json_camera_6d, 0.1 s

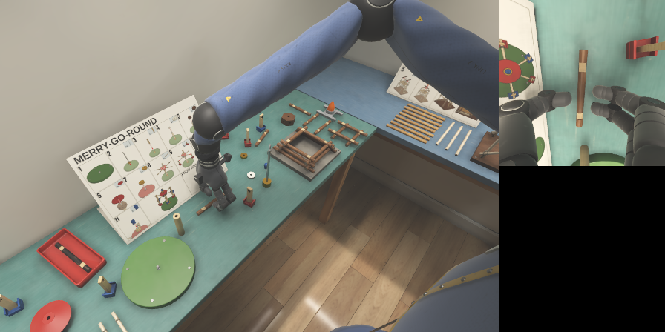R -118 111 945, -1 69 72, 71 51 -48, 31, tips 0 -28 159, 15 26 160, -15 26 160. Base. Camera 783, 1 -69 -72
{"arm": {"position": [-0.118, 0.111, 0.945], "rotation": [0.701, -0.512, 0.497, 0.713, 0.513, -0.478], "gripper": 0.031, "thumb": [0.000, -0.028, 0.159], "index": [0.015, 0.026, 0.160], "middle": [-0.015, 0.026, 0.160]}, "base": [0.000, 0.000, 0.000]}

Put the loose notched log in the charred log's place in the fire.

{"arm": {"position": [-0.117, 0.115, 0.950], "rotation": [0.701, -0.512, 0.496, 0.713, 0.513, -0.478], "gripper": 0.023, "thumb": [0.000, -0.021, 0.159], "index": [0.015, 0.021, 0.160], "middle": [-0.015, 0.021, 0.160]}, "base": [0.000, 0.000, 0.000]}
